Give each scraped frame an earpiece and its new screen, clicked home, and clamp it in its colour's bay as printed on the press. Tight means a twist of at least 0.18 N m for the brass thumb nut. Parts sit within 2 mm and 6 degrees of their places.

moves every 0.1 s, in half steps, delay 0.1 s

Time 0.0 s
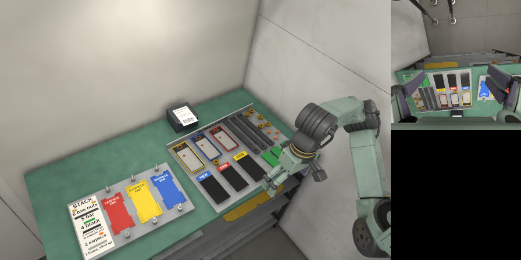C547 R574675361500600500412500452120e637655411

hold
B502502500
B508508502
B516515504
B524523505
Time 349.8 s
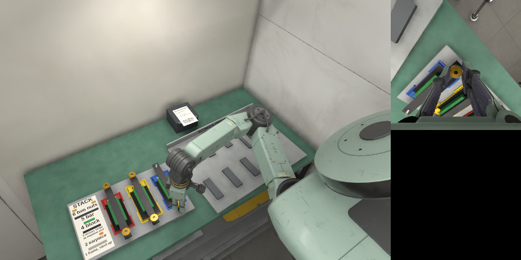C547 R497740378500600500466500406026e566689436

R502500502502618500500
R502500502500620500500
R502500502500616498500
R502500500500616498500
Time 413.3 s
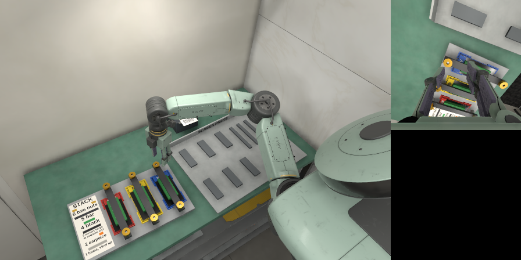C547 R477723418500600500582500443051e567667431

R544464469500464500500
R544464469498464498513
R543466471498464498500
R541466472498466500512
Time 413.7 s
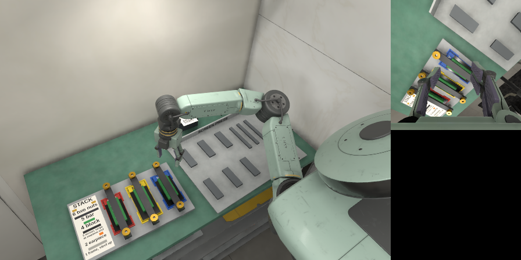C547 R486716412500600501594501467068e574666431

R539468472500468500500
R534474477500474500500
R522484486500484498500
hold
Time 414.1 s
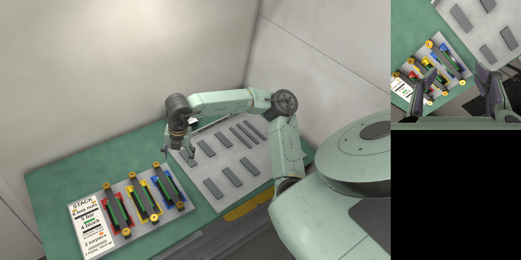C547 R494709407499600501599501489080e580665431

hold
hold
hold
hold
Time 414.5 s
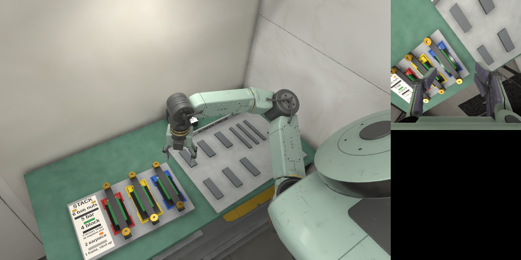C547 R496708406500600500600500492080e581664431

hold
hold
hold
hold
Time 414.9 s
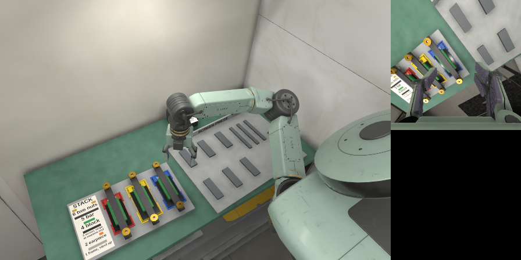C547 R496708406500600500600500492080e581664431

hold
hold
hold
hold
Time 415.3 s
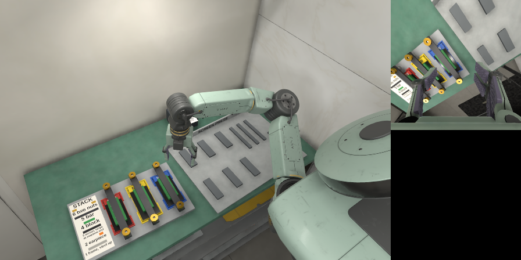C547 R495708406500600500600500492080e581664431

done
